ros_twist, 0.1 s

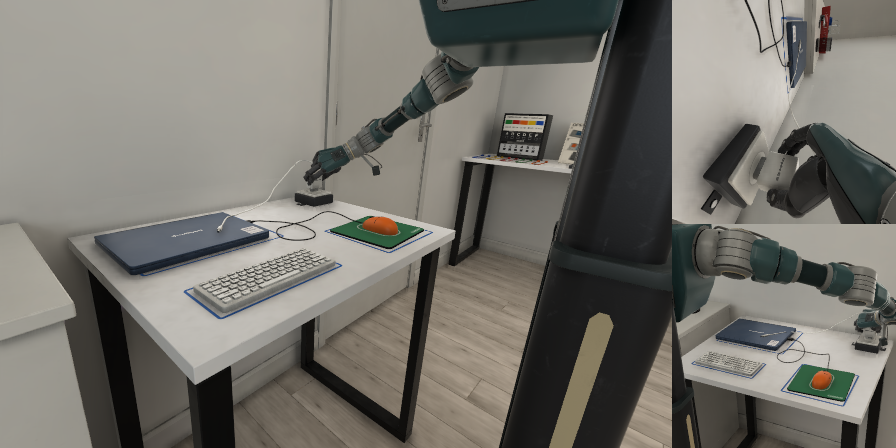R 638 -457 830, 74 -9 -66, 12 99 0, 47, tips 14 14 124, 23 75 125, 6 75 126, -10 42 56, -22 42 51. Base. Camera -39 430 1027, 53 -80 -30, -83 -56 5

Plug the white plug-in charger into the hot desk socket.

twist: {linear: {x: 0.000, y: 0.000, z: 0.005}, angular: {x: 0.00, y: 0.00, z: 0.00}}
gripper: {position: 0.048}
thumb: {thumb_x: -0.002, thumb_y: -0.013, thumb_z: 0.001}
index: {index_x: 0.002, index_y: 0.014, index_z: 0.001}
middle: {middle_x: 0.003, middle_y: 0.013, middle_z: 0.001}
ring: {ring_x: 0.000, ring_y: 0.000, ring_z: 0.000}
little: {little_x: 0.000, little_y: 0.000, little_z: 0.000}
cmd_vel: {linear: {x: 0.000, y: 0.000}, angular: {z: 0.00}}
